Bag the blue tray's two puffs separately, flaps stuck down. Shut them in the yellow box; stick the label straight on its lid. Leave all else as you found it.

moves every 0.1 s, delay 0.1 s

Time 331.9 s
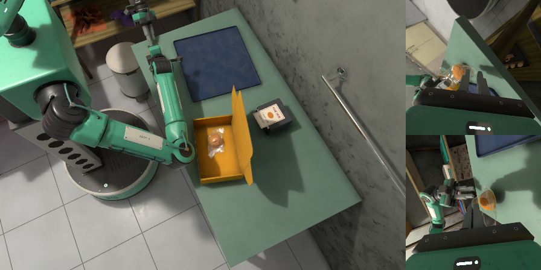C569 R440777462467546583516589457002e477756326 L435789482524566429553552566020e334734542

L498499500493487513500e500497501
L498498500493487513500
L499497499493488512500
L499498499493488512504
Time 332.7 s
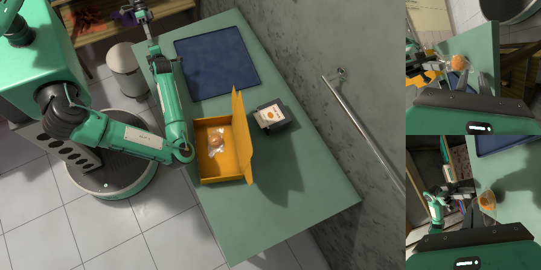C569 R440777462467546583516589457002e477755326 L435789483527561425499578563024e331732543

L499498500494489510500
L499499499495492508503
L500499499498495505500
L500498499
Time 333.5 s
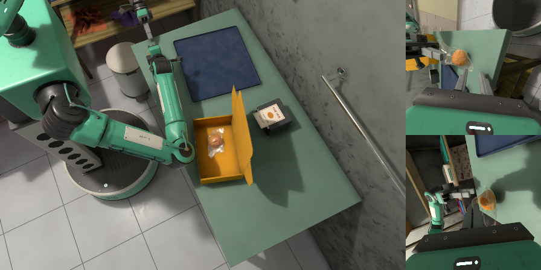C569 R440777462467546583516589457002e477755326 L435788483529559425478581555027e331731543

R499500497 L500500498499500499500
R500502496 L500500497497500498497
R500505494e501498495 L500501497495500498500
R501507493e501498494 L501501497494500497500
R501507493e500499494 L501501497493500497500
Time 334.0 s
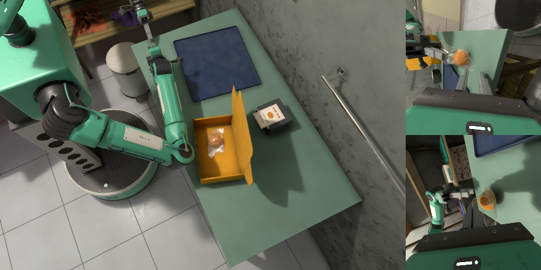C569 R440778461467546583516589457002e477755325 L435788483530555422480583551024e330732543

R501507493e499500494 L501501497493500497500
R500507494e499500495 L501501497493500498500
R500508494 L501501496494500498500
R500508494 L501501496494500497500
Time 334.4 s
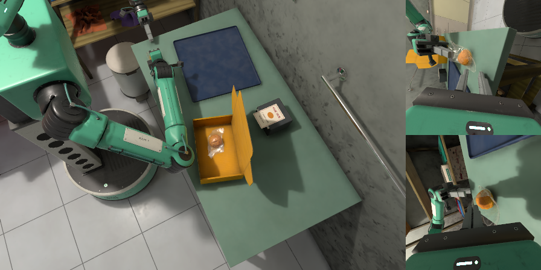C569 R441782459468546583516589457002e476755322 L436789482533544417484590541024e330737541

R500508494 L501501497494500497500e502507497
R500506495 L500501497494500498500
R500505496 L500500497495500498500
hold
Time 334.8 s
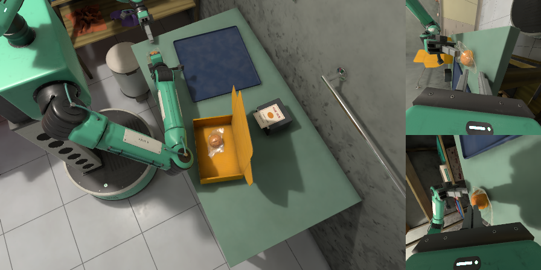C569 R441785457467546583516589457002e475756320 L436790481534537413487593534024e330739540

hold
hold
L501499497503500501494
L503498495506500502487
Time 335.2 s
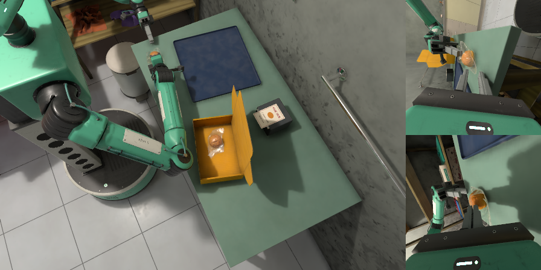C569 R441786457468546583516589457002e475756320 L436790481534535413488594532024e330739540

L506496492509500503500
L507496491511500504496
L507496490511500505500
L506496491511500505495
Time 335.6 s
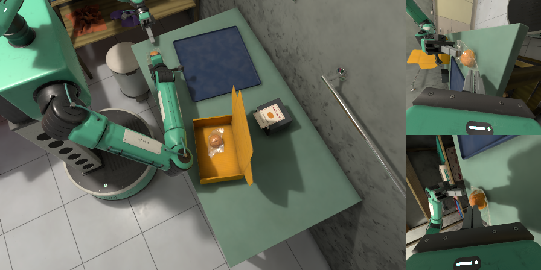C569 R441786457468546583516589457002e475756320 L438789478532546417484589543004e333737541

L506497490510500504500
L506499490509500503500
L506501489508500503500
L505503490506500502500
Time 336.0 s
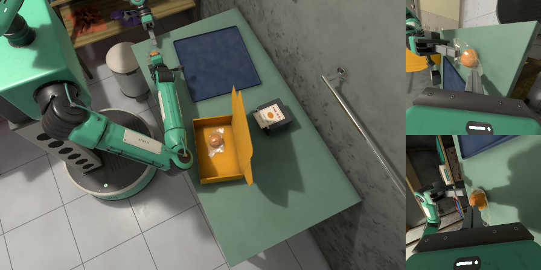C569 R441786457468546583516589457002e475756320 L441789474529559425479581555000e338735542

L503505492504500501500
L502506494
L500506496
L499505498
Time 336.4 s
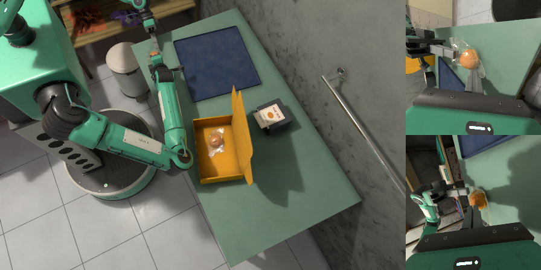C569 R441786457467546583516589457002e475756320 L443791471528564429477577560000e342736542

L499502499
L500500499
hold
hold
hold
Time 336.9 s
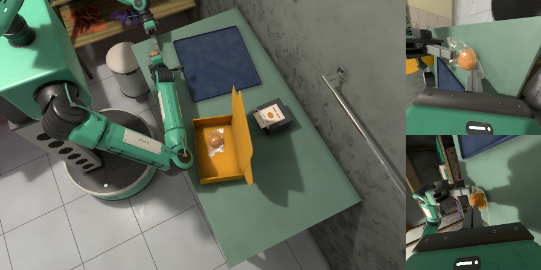C569 R441786457467546583516589457002e475756320 L443793471528564429477577560000e342737542

L499500499
L499502499
L500503499
L500503499
L500504499
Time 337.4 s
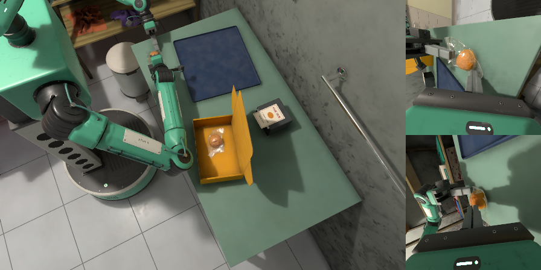C569 R441786457468546583516589457002e475756320 L443794471528564429477577560000e342737542

L499504499
L499498499
hold
hold
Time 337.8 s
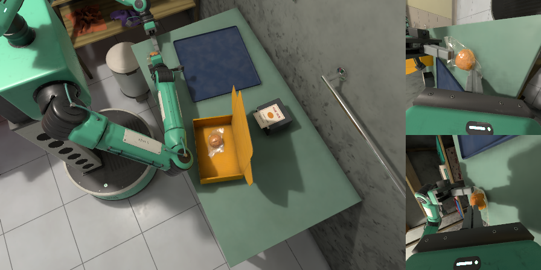C569 R441786457467546583516589457002e475756320 L443794471528564429477577560000e342738541

hold
hold
hold
L500501499
hold
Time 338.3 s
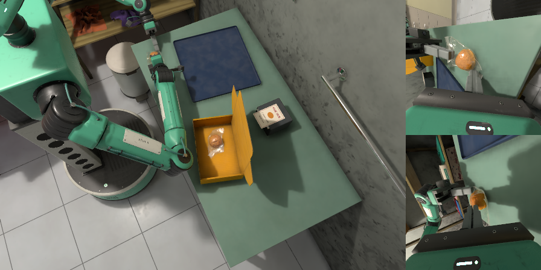C569 R441786457467546583516589457002e475756320 L443794471528564429477577560000e342738541

L499501499
hold
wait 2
L500501500
L500502500
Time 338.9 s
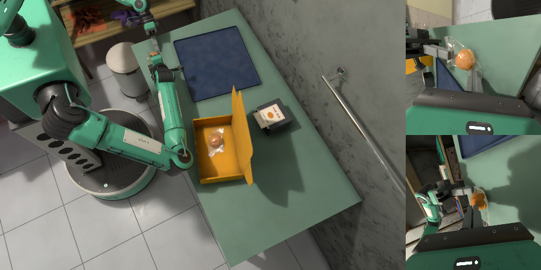C569 R441786457468546583516589457002e475756320 L443794471528564428477577560000e342738541

hold
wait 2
R500498499
R500497498
R500496498
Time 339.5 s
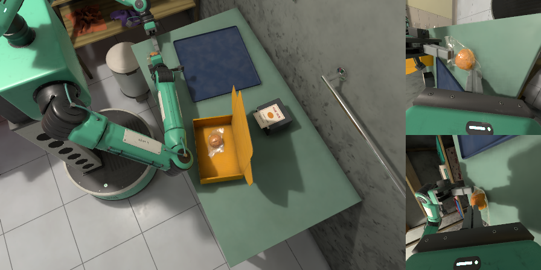C569 R441786457467546583516589457002e475756320 L443794471528564428477577559000e342738541

R500494497
R500493497
R501494497
R501494496
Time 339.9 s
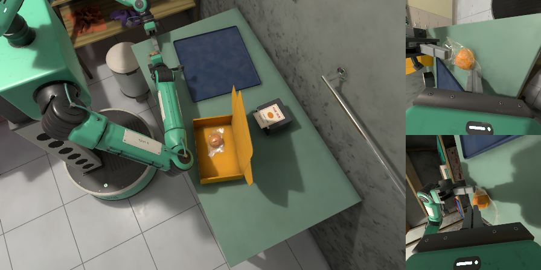C569 R441784456468546583516589457002e476755319 L443794471528564428477577559000e342738541

R500493496
R500493496
R500493496
R499500500 L500499499500500500500
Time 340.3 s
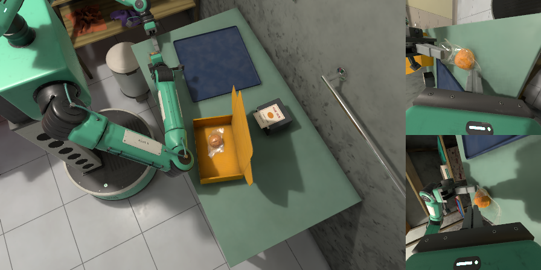C569 R442782455468546583516589457002e476754318 L443794471528563428477577559000e343738541

hold
hold
hold
L499499499
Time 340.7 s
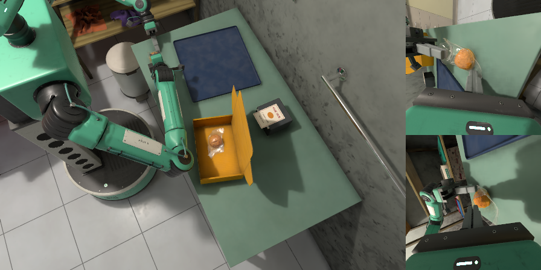C569 R442782455468546583516589457002e476755319 L443794471528563428477577559000e343738541

hold
hold
L499501499
L499503499
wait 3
R500497498
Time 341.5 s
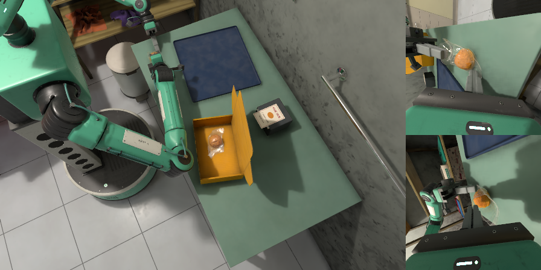C569 R442782455468546583516589457002e476755319 L443794471528563428478578559000e342738541

R501495496
R502494495
R502494495
R501495496 L499503500
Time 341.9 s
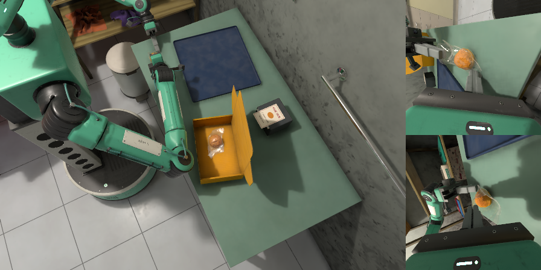C569 R442781455467546583516589457002e476754318 L443794470528563427478578559000e342738541

hold
hold
hold
R500499497501500500500
R500501497502500500500
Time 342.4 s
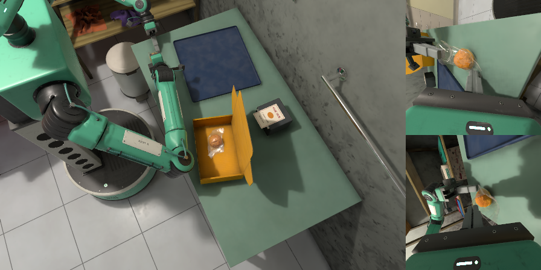C569 R442780454467546583516589457002e476754317 L443794470528563427478578558000e343738541

R501504497
R502506497502501501500
R501507497502500501500
R501507497503500501500
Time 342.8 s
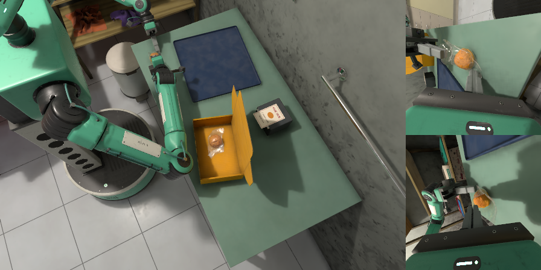C569 R443783454468543584515590460002e475755316 L443794470528563427478578559000e343738541

R501506497
R500505498
R499502499501500500500
R499500499
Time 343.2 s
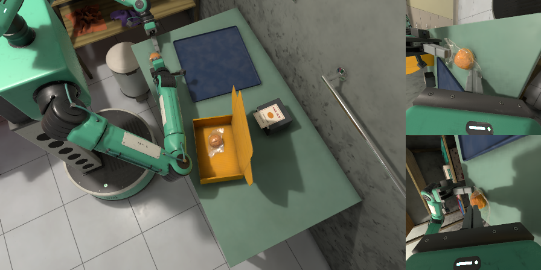C569 R443785453467541585515591462002e474755315 L443794470528563427478578559000e343738541

hold
hold
hold
R500499500500500500510
R500498500
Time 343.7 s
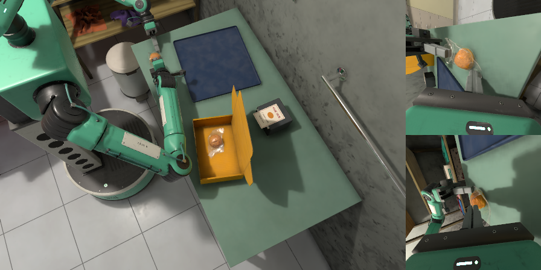C569 R443785453467540585515591462011e474755314 L443794470528563427478578559000e343738541

hold
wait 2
R499499499
R500499496499500500500
R502499493
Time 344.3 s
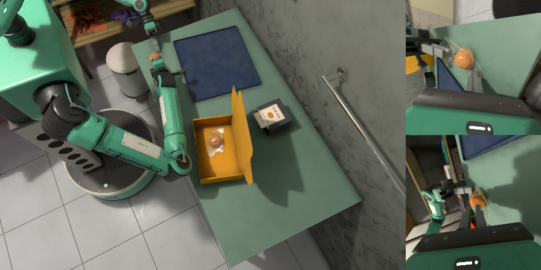C569 R443785453467541585515591462012e474755314 L443794470528563427478578559000e342738541

R504498490499500499500e504491493
R504498487498500499503
R504497486497500499500
R505498485495500498503
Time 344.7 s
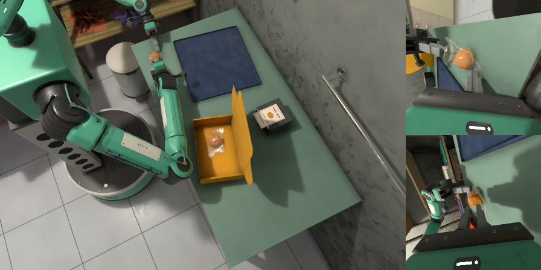C569 R445784448468544584516590459015e476752310 L443794470528563427478578559000e343738541

R506498484493500497500
R506498483492500497500
R505499485493500498500
R504499488495500498500
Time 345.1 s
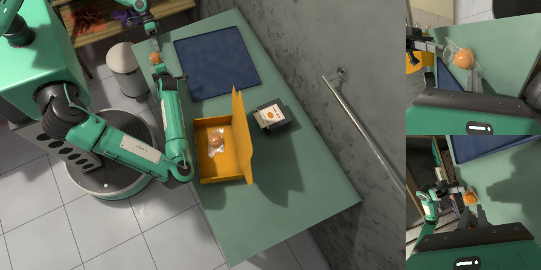C569 R448784442469552579519585451018e477748307 L443794470528563428478578559000e342738541

R502499493497500499500
R500499498499500499503
hold
R499500500500500500500
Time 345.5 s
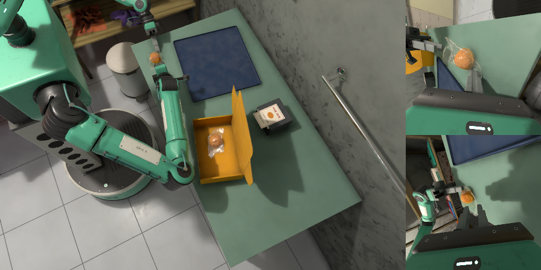C569 R448784439470556578520583448021e477746305 L443794470528563428478578559000e342738541

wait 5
R499499501
hold
hold
R500500499
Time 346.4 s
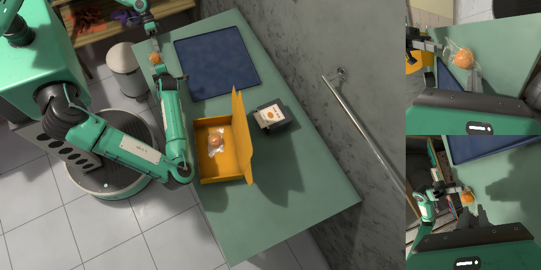C569 R448784440470556578520583448021e477747306 L443794470528563428478578559000e342738541

hold
R499500500500500500503
R499503501499500500500
R500506501497500499500
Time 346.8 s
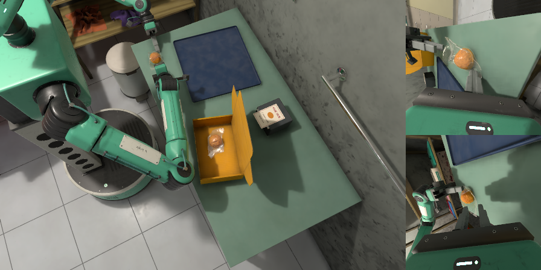C569 R448784440470556577520583448024e477747305 L443794470528563428478578559000e342738541

R500509502496500498500
R500510504497500498500
R498509506498500499500e503502511
R497507507498500500503
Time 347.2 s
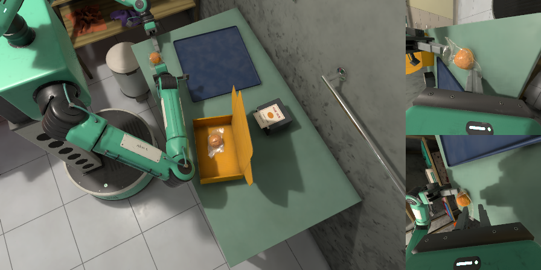C569 R448788441471560575522580444024e477748308 L443794470528563428478578559000e342738541

R497505507
R498504505499500499500
hold
R499500500
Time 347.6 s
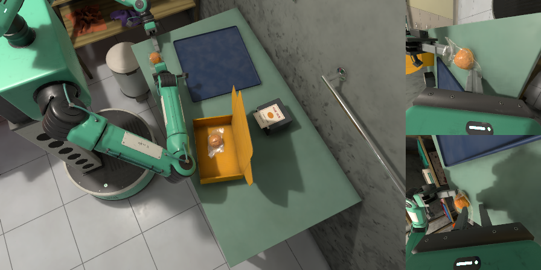C569 R448790444472562574522579443027e478749312 L443794471528563428478578559000e342739541

R499499500
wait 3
R499500501
R499500503500500500496
R498500506501500501500
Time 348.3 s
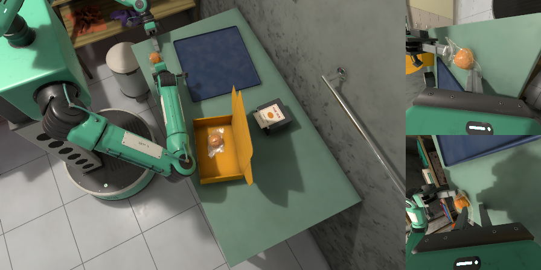C569 R447791445472562574522579443026e478750313 L443794470528563428478578559000e342739541

R498500507501500501495
R498500506501500500495
R498501505501500500495
R498501502502500500495
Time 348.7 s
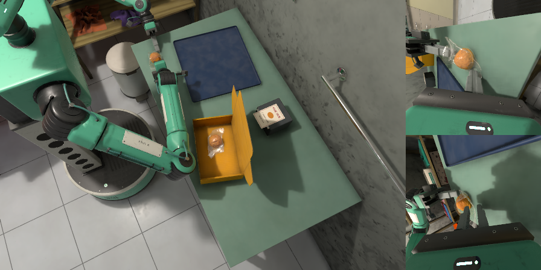C569 R447791447471560574522580444016e478751315 L443794471528563428478578559000e342739541

R499501500501500501495
R500501498501500500496
R500501499501500500497
R500500499500500500497
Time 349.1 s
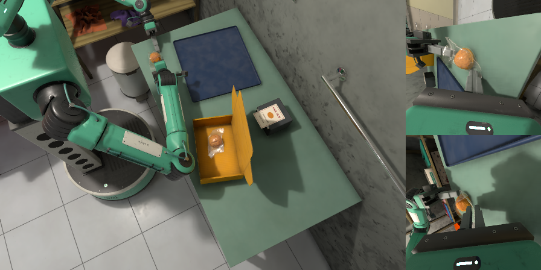C569 R447792447471559575522581445005e477752315 L443794471528563428478578559000e342739541

R500499499500500500500
R499499499500500500497
hold
hold
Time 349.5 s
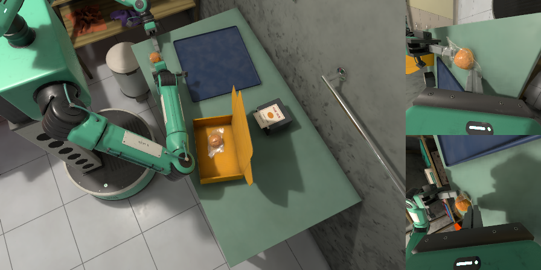C569 R447792447471559575521581445002e477752315 L443794471528563428478578559000e342739541

R500499500500500500505
hold
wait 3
R500498499501500500500
R500497499
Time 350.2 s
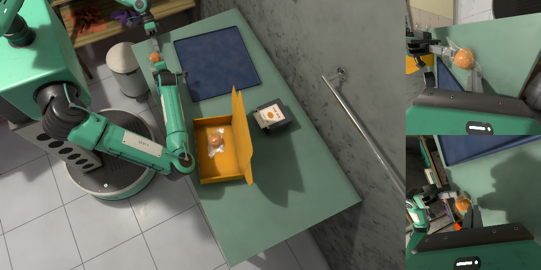C569 R447792447471559575521581445002e477752315 L443794471528563428478578559000e342739541

R500495498501500500500
R500494497501500501500
R501493497502500501500
R501493498
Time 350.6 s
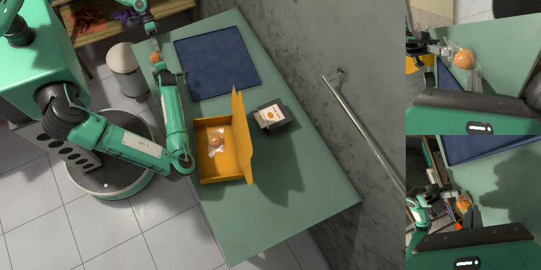C569 R447790447471558576521582446002e477751314 L443794471528563428478578559000e342739541

R500494498
R500495498501500500500
hold
hold
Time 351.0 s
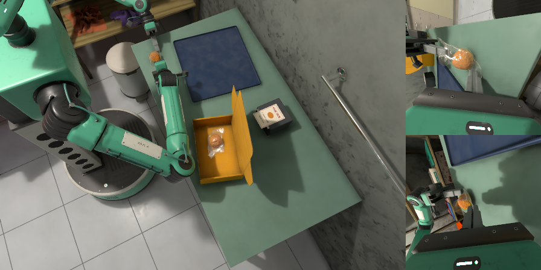C569 R447788446470556577520583448002e477750313 L443794471528563427478578559000e342739541

hold
R500498499
R500496498
R500494498
R500493499
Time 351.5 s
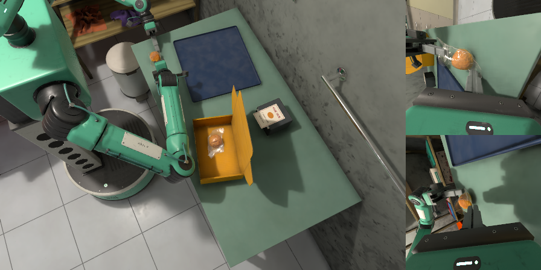C569 R447787446470556577520583448002e477750312 L443794470528563427478578559000e342739541

R500493499
R500493498
R500494498e503494500
R500495498
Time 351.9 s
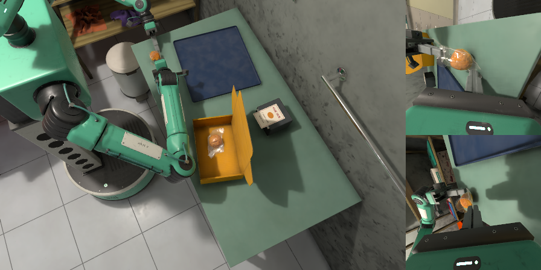C569 R448784446470556577520583448002e478749312 L443794471528563427478578559000e342739541

hold
hold
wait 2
R500502499499500500500
R500506498
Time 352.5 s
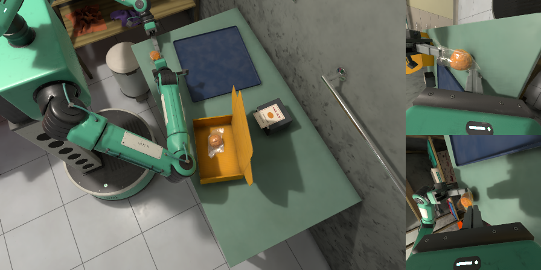C569 R448784446470556577520583448002e479748312 L443794470528563427478578559000e342738541

R500510497498500499500
R500513497498500499500
R500514498497500499500
R500513498497500499500
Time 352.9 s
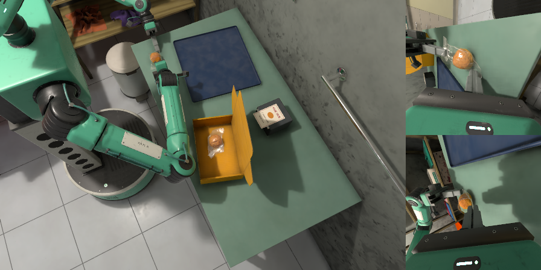C569 R448788445471558576521581446002e478749312 L443794471528563428478578559000e342738541

R500510498497500499500
R499508499498500499500 L499502500
L498498502
L497492504
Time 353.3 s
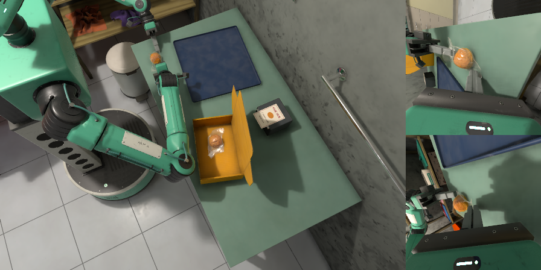C569 R448793445472561574522579443002e477750313 L443794471528563428477578559000e342738541

L497485505502501499500
L497481504502502499500
L497481503505505497500
L497484501507507495510
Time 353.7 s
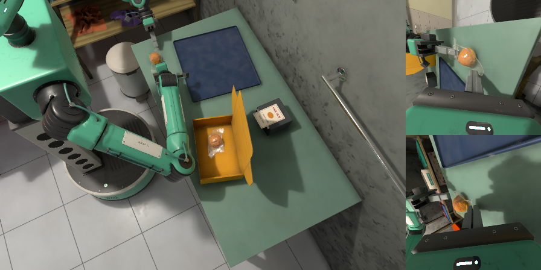C569 R448793445472561574522579443002e477751313 L442788473527565429481576563000e341734543

R500500499 L497487499510510494507
L497487498511512493500
L497487497511512492500
L497488497511512492504
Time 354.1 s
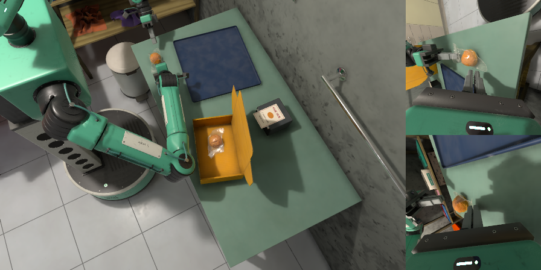C569 R448793445472561574522579443002e477751313 L441783473524572435497568573004e342732544

L497489496512513493500
L498490495511514493503
L499492495510514494500
L499494494509513494500
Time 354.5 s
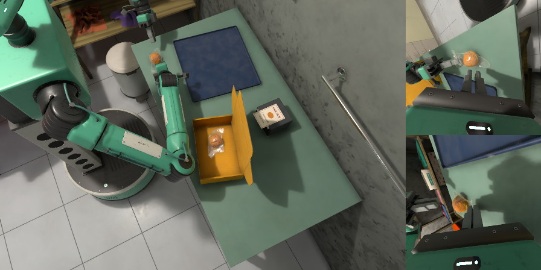C569 R448793445472561574522579443002e477751313 L440779472520579443519554582008e345730544

L499495494509513494500
L499496493509514495500
L500497492508515495500
L501498492508515496500e519498499
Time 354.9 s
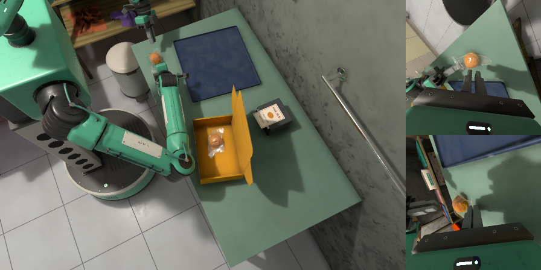C569 R448793445472561574522579443002e477751313 L440777469516585450539541582008e350730544

L501498492508516496500
L501498491509516495505
L501498491508516495500
L501498491508516495500
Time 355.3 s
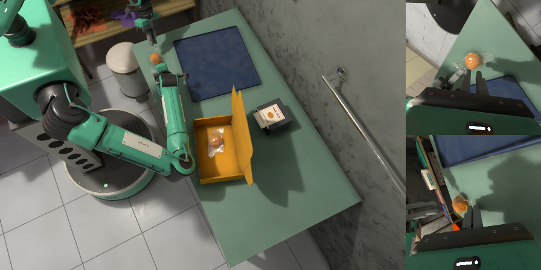C569 R448793445472561574522579443002e477751313 L441777466511590457560528575013e358729544

L501498491508516495500
L501499491508516496500
L501498491509516496500
L501498492509516495503
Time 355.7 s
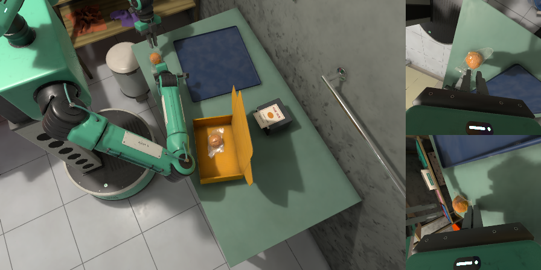C569 R448793445472561574522579443002e477751313 L442776462508594467580514559013e367730542

L502498492508516495500
L502498492508515496500
L501499492507513496500
L501499494505510497500
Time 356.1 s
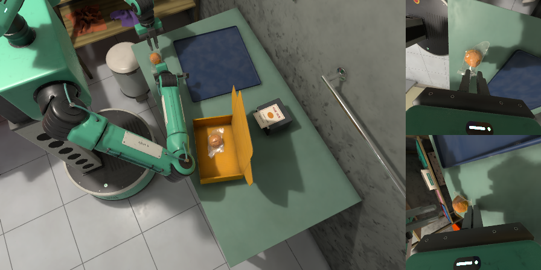C569 R448793445472561574522579443002e477751313 L443776459508597476591503541016e374729540

L500499497503506498500
hold
L499499499500500500496
hold
